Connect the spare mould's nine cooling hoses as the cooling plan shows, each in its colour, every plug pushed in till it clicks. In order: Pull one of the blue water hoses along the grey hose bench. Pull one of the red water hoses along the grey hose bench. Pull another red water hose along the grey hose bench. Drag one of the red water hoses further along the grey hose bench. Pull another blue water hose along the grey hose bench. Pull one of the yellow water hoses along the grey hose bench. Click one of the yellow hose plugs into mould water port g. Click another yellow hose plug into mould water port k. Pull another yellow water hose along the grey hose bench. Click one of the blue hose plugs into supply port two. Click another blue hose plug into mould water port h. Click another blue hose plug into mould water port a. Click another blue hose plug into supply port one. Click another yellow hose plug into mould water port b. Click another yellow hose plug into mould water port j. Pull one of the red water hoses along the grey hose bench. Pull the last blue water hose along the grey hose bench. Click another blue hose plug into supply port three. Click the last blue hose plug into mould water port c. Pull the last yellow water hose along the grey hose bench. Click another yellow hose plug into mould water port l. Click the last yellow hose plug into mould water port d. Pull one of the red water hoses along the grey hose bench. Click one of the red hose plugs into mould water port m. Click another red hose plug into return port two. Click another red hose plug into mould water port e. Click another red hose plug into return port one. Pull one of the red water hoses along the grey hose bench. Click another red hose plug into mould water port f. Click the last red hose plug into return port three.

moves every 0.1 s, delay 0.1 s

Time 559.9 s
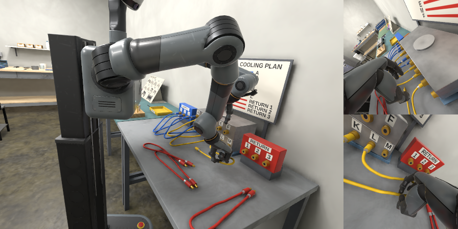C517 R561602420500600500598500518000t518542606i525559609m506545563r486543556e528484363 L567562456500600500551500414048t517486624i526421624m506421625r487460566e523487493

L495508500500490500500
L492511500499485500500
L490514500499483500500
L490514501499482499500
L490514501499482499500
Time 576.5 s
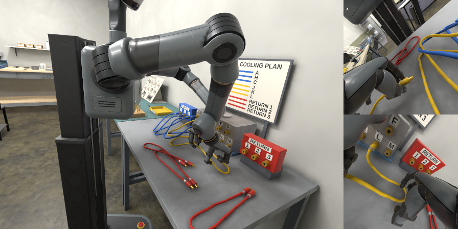C517 R559602419500600500597500524033t517513610i527580612m506544574r487540566e528483360 L538599453500600500589500546008t515468624i525442625m506445625r486457556e515511520

Lt506463484i498520492m500518490
R500498500
R500494499
R501490498
R501488498
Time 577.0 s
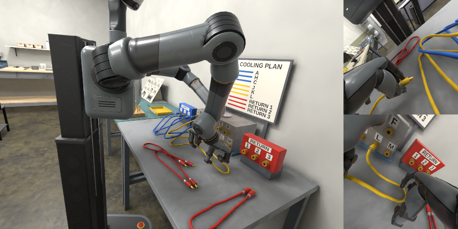C517 R559601418500600500597500524033t517513610i527580612m506544575r487540566e527481360 L538599453500600500589500546008t515468624i524442625m506445625r486457556e515511520

R499483494
R499475487
R498469480
R497465476500502501500e476474473
R495465473500506502500e472484461
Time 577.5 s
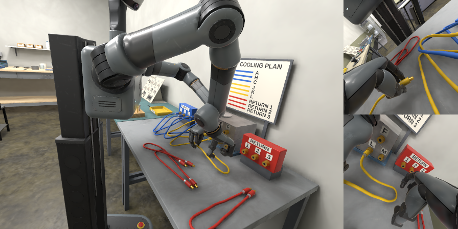C517 R559588412500600500597500524033t517513610i527580612m506544575r487540566e519469350 L538599453500600500589500546008t515468624i524442625m506445625r486457556e515511520

R493466471501510503500e468496453
R491470470501514505500e467500456
R491475471500516506500e471503464
R491478474500517505500e474504472
R491480475500518505500
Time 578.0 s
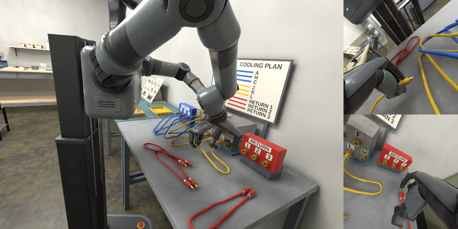C517 R555571396494600502600506501033t517513610i527580612m506544575r487540566e503468327 L538599452500600500589500546008t515468624i524442625m506445625r486457556e515511520

R492480476501518506500 L500500501
R491481476501517506500e477504482
R491482475500517506500e478508482
R491482475500517505500 L500500499
R493484479500515504500
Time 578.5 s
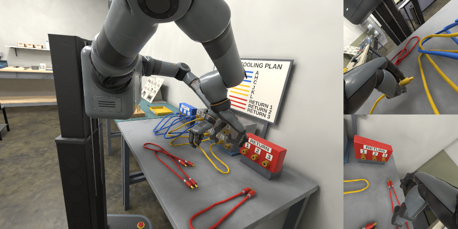C517 R551560382485599507594516468033t517513610i527580612m506544575r487540566e490471317 L538599453500600500589500546008t515468624i524442625m506445625r486457556e515511521

R495489486500510504500
R497494492500506503500
hold
hold
R500500500499500500500
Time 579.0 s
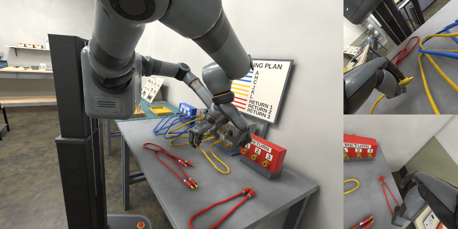C517 R549556377482598510587520456033t517513610i527580612m506544575r487540566e487471315 L538599453500600500589500546008t515468624i524442625m506445625r486457556e515511521

R500500500
hold
R500500499501501501500t500501500i500498500 L500497500501500501500
R500500499501502502500t500505500i500494499m500500499r500500499 L500491500504500502500
R500499498502504504500t500502500i500498500m500499500r500501500 L501484499507501503500
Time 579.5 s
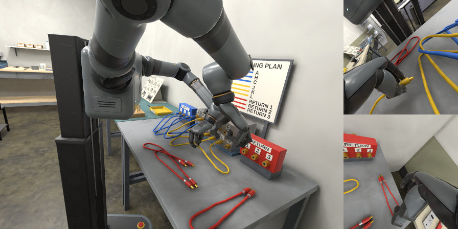C517 R549556376481598510587521455032t517513610i527579612m506544575r487540566e487471315 L538598453499600501589500546008t515468624i524442625m506445625r486457556e516510520

R500499498504506506500t500505499i500495499m500500498r500500499 L502477499511502504500
R500499497505508507500t500508499i499493498m500500497r500500497 L502475500514504505500
R499499497505508507500t500510498i499491497m500500497r500500497 L502476501515507506500
R499499498505507507500t500496498i501504498m500500502r500500502 L502478503514509505500
R499499498505507507500 L502481504513512503500
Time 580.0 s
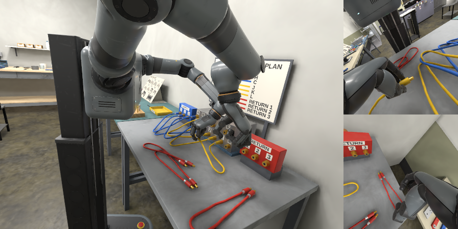C517 R548555376471594520577535447017t517523609i526569609m506544572r487540563e488472315 L538586454491597524592500538008t515468624i524442625m506445625r486457556e521503509

R499498499505506506500i501508500 L502484505511514502500
R500498498505506505500 L501487506508516501500
R500499498505506504500 L501489507506517500500
R499499498504505504500 L501491507504517499500
R499499499504505504500 L501493508502518499500e500486493
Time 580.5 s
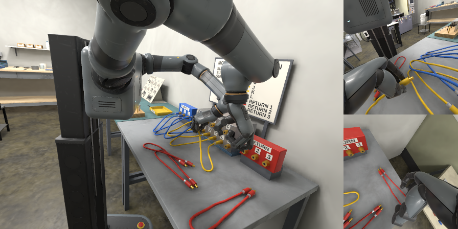C517 R548554375465588532566548442030t517515608i527578609m506544575r487540567e487474314 L539578458498591541599498510008t515468624i524442625m506445625r486457556e523497501

R499499499504505504500 L501494509501518499500
R499500498504505504500 L501495508500518499500
R499500498504504504500 L501496508499518499500
R499499499504504503500 L502496509498517499500
R499499499504505503500 L502497509497517500500
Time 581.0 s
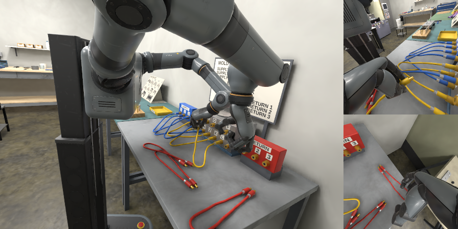C517 R547554374461582541557557440030t517515608i527578609m506544575r487540567e487475313 L541575462514591539597496475008t515468624i524442625m506445625r486457556e522491501

R499499499504505503500 L502498509497518500500
R499499499504504503500 L502499509497518500500
R499500498504504503500 L502499509497517501500
R499500498504505503500 L502500509497517501500
R499500498505505503500 L502500509496517502500
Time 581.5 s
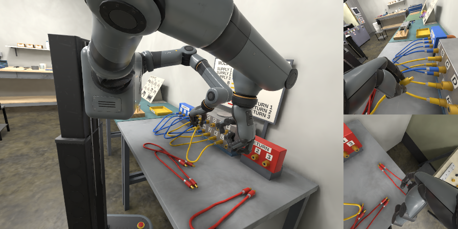C517 R547553374460576551548564440030t517515608i527578609m506544575r487540567e485476312 L542574467525593527583493445008t515468624i524442625m506445625r486457556e520486506

R499499499505505503500 L502501510496517502500
R499499499505505503500 L503502510496517502500
R499499498506506504500 L504503510496517503500
R498499497507507504500 L505504510496517504500
R498500497509508505500 L505506511496517504500
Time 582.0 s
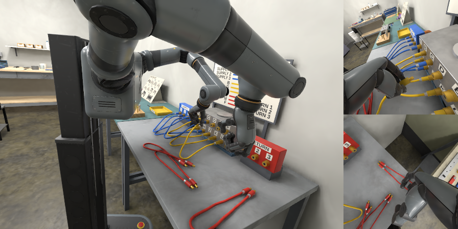C517 R547552373461568562536574443030t517515608i527578609m506544575r487540567e483478310 L544576472527596510561491421008t515468624i524442625m506445625r486457556e516484513

R497500497510510505500 L505508510496514504500
R497499497511511505500 L505509508497509504500
R498499498510509504500 L504507505498504504500
R499500498507506502500 L503505503499502503500
R499500498504503501500
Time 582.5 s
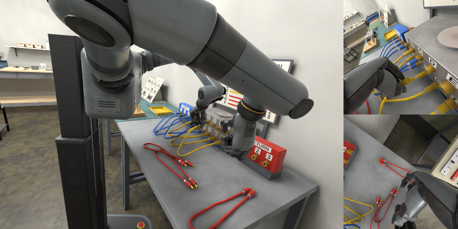C517 R546552373467552579520586452030t517515608i527578609m506544575r487540567e478481307 L546580476521598500546490412008t515468624i524442625m506445625r486457556e514485517

L500501500
hold
hold
L506500503
L512500506499499500500e500498499
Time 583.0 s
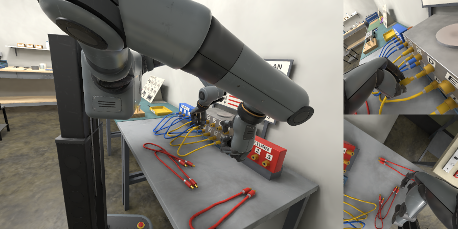C517 R545552372468550581518587454030t517515608i527578609m506544575r487540567e478482307 L547581476520598499546490412008t515468624i524442625m506445625r486457556e514485517

L515500507e500499499
L515500507
L511500505
L507500503
L505500502
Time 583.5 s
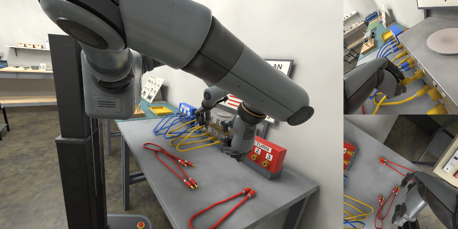C517 R546552372468550581518587454030t517515608i527578609m506544575r487540567e478482307 L554581480520598499547489412008t515468624i524442625m506445625r486457556e514486517

L505499503
L504499503
L503500502
L503500501
hold
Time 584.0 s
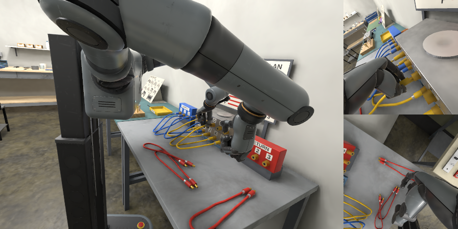C517 R545551372468550581518587454030t517515608i527578609m506544575r487540567e478482307 L556581481520598499547489412008t515468624i525442625m506445625r486457556e514486517

hold
L502500500500499500500
L503500501500498500500
L505499501499499499500
L507499502498500499500t507463483i498521491m500519489
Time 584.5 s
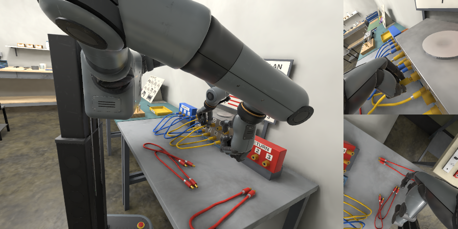C517 R545551372468550581519587454030t517515608i527578609m506544575r487540567e478482307 L556581481520598499548489413008t515468624i525442625m506445625r486457556e514486517

L507500503498500499500
L508500502498500499500
L509499502498500498500
L510499502497500498500
L510499502
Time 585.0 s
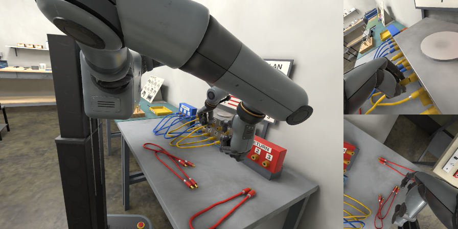C517 R545551372468550581519587454030t517515608i527578609m506544575r487540567e478482307 L558581482522598496548486414008t514467624i525441625m506445625r486457556e513487519

L510499502498500498500
L510500502497500497500
L508500503
L506499503498501498500
L506499504498501498500
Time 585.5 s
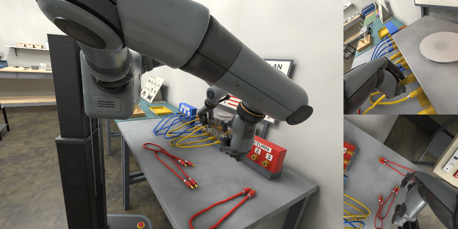C517 R545551372468550581519587454030t517515608i527578609m506544575r487540567e478482307 L558581483524597492548481414008t514467624i525441625m506445625r486457556e512486521

L506499505498500498500
L507499505497500498500
R502500502
L508498503498500498500
L505498502
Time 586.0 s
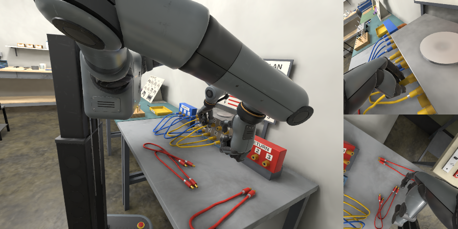C517 R545551372469550581519587454030t517515608i527578609m506544575r487540567e478482307 L558582483525596488547477415008t514468624i524442625m506445625r486457556e511486523

L502498501
L500498500
L499498500
L499498500
hold
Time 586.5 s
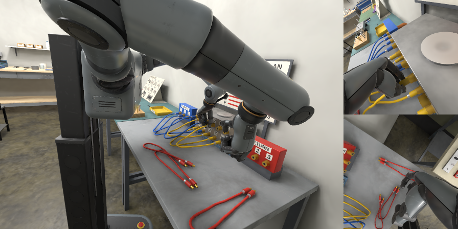C517 R546551373468550581518587454030t517515608i527578609m506544575r487540567e478482307 L558581483527596488547476415008t514468624i524442625m506446625r486457556e510486524

hold
L500499501t506466486i499518493m500516491r500501501
L501499501t504484494i500504497m500501496r500502504
Lt503505499i501491499m500484500r500500506
L501498500t502513500i501485500m500481500r500502508
R500500500 L500494501500500502500t502516500i501485500m500481500r500501507
L497490500501500504500t501512500m500490499
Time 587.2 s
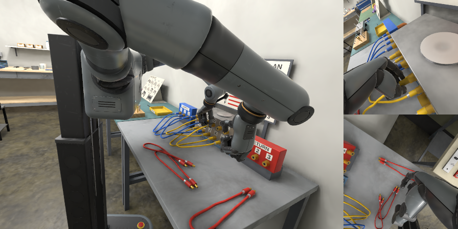C517 R546551372468550581518587454030t517515608i527578609m506544575r487540567e478482307 L559581482526596487547476415027t516475623i526431625m506431625r487459564e510485524

L492487497502501506500t500504500i500496500m500493500
L487485492502502509500m500496500
L481487488502503510500t500499500i500501500m500500501
L478491485502503510500i500501500m500502500
L482495488502502508500
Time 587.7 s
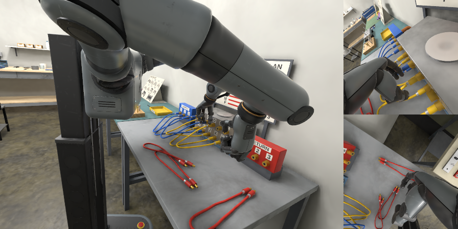C517 R546551372468550581518587454030t517515608i527578609m506544575r487540567e478482307 L551574479512599489547485413041t517482623i526425625m506423625r487459567e511483521

L489497493502501505500
L495498497m500501500
L498499499
hold
hold
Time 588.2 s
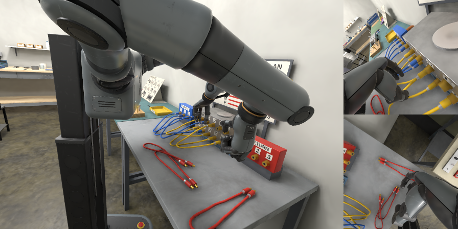C517 R546551372468550581518587454030t517515608i527578609m506544575r487540567e478482307 L547573475505599491547490412040t517481623i526425625m506425624r487459567e512483520

hold
Lt500503501i501495501m500504498
Lt500513502i502485502m500517488
Lt500523501i502479501m500529469
Lt500525498i502476498m500525460
Lt500519497m500513465
Li501491497m500503485
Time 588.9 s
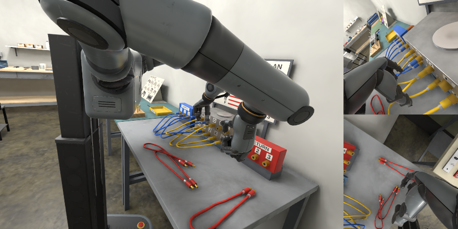C517 R546551372468550581518587454030t517515608i527578609m506544575r487540567e478482307 L547573475505599491547490412061t517506624i528400625m506455588r487459567e512483520

Li500497499m500501494
Lm500500496
Lm500500496
hold
hold
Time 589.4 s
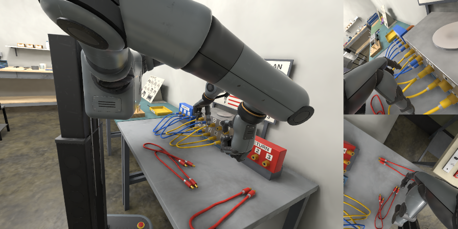C517 R546551372468550581518587454030t517515608i527578609m506544575r487540567e478482307 L547573475505599491547490412070t517512622i529395624m506456575r487459567e512483520

L493499498500499501500t500490502i499509502
L483498495501497501500t500485501i498514501
L470499491502495501500t500484497i498514499e500495497
L458501488503493502500t500488493i499510495
L451503486504491503500t500488486i499510488
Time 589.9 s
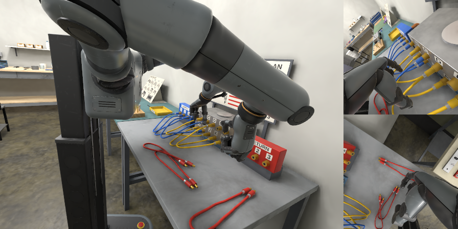C517 R546551372468550581518587454030t517515608i527578609m506544575r487540567e478482307 L537572472504600493552492415046t517496622i528410624m506456575r487459567e512482519

L449505485504490503500t500488487i499512486
L449507486503490503500t500489491i499511489
L449509488503490503500t500490496i499510495
L449511489503491503500t500494499i499510499e508509489
L448512490503491503500i499505500e509510488
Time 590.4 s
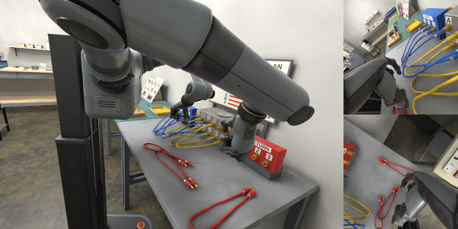C517 R546551372468550581518587454030t517515608i527578609m506544575r487540567e478481307 L510576464500600501567501426021t517479608i526428609m506456575r487459567e516486515

L449514491502491502500i499504500e508514489
L450517494501491502500e508516490
L451521498500492501500t500498500
L453525502499493500500
L459530507498495499500t501498499i500504498m500500499r500500499
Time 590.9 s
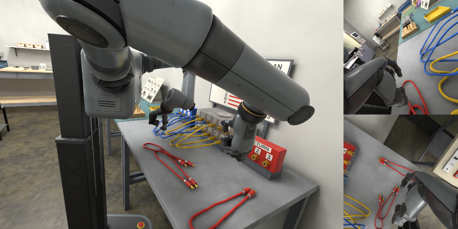C517 R546551372468550581518587454030t517515608i527578609m506544575r487540567e478481307 L482586459498600504578504437015t517476608i526433609m506456575r487459567e521496509

L468532509497497498500t500499500i500501500m500499500r500501500
L481527506t500499499i500502499m500499500
L491519503498499500500t500499501i500498501m500500501
L497510501
hold
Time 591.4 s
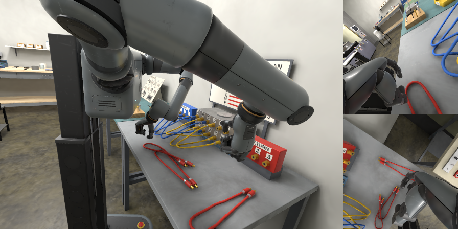C517 R546551372468550581518587454030t517515608i527578609m506544575r487540567e478481307 L470599462500600500580500441012t517474607i526435609m506456575r487460567e522505507

hold
hold
L500505502
L500512504
L499519505
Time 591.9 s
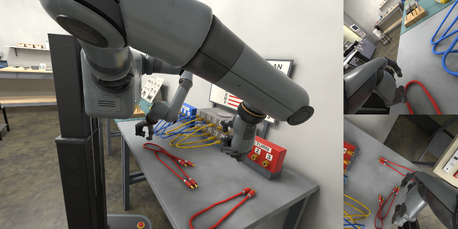C517 R546551372468550581518587454030t517515608i527578609m506544575r487540567e478481307 L470602463500600500580500441012t517474608i526434609m506456575r487460567e522506507

L499523505
L499521503
L500516501
L500513501
L500510501
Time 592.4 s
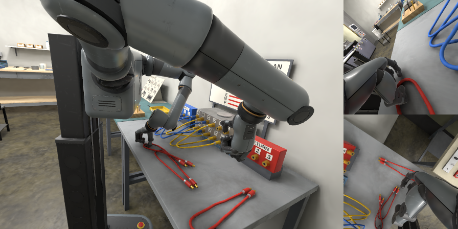C517 R546551372468550581518587454030t517515608i527578609m506544575r487540567e478481307 L469612464500600500580500440012t518474607i526434609m506456575r487460567e522513506

L500507500
L500507500
Lt499501501
Lt499501502i500499502
Lt499499502i500501502
Lt500496501i500503501
hold
Li500504501
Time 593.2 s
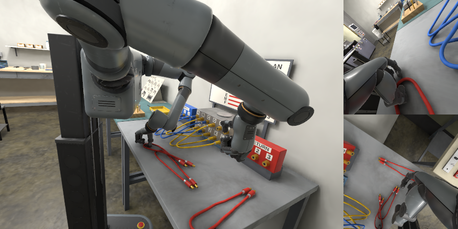C517 R545552372468550581518587454030t517515608i527578609m506544575r487540567e478481307 L469612464500600500580500440009t518472606i526436607m506456575r487460567e522514505

hold
Li500503501
Lt500503502i500503502
hold
Li500503502
Li500503501
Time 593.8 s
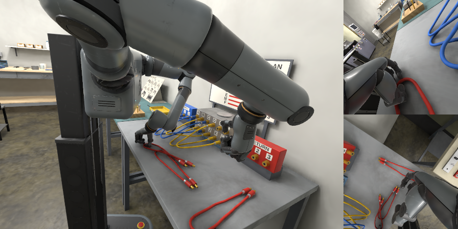C517 R545551372468550581519587454030t517515608i527578609m506544575r487540567e478481307 L469612464500600500580500440007t518472606i525441607m506456575r487460567e522514505

Li500503501
Li500503501
hold
Li500503502
hold
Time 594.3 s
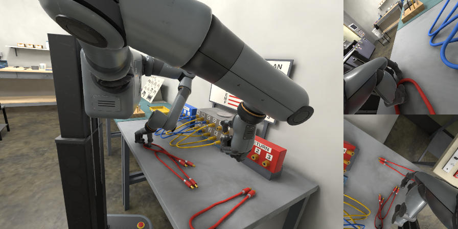C517 R545551372468550581519587454030t517515608i527578609m506544575r487540567e478481307 L469612464500600500580500440005t518472606i525445607m506456575r487460567e522514505

Li500503502
Li500503502
Li500503501
Lt499501501i500503501
Li500503501
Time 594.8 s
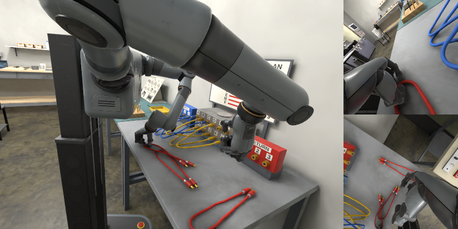C517 R545551372468550581519587454030t517515608i527578609m506544575r487540567e478481307 L469612464500600500580500441003t518473606i524449607m506456575r487460567e522514505

hold
Li500498501
Lt500493499i499504498m500500498r500499499
Lt501486496i499511493m500500497r500500497
Lt502481493i499516489
